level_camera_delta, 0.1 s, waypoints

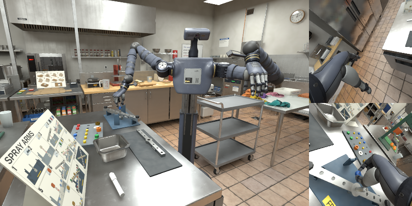R -262 356 1229, -1 100 0, -66 0 -75, 5, tips 15 33 124, 15 62 125, 6 45 63, -10 42 56, -22 42 51. L 446 147 775, 0 100 0, 16 0 99, 96, tips 15 12 123, 21 -106 124, 4 -106 125, -13 -107 122, -28 -104 102. Base. Camera 1392, 0 26 97, 100 -1 0

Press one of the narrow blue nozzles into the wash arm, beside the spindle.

R532519526500485499495t502515495i502486495m500499501r500500500l501499501 L499500500500500500500 B500500500
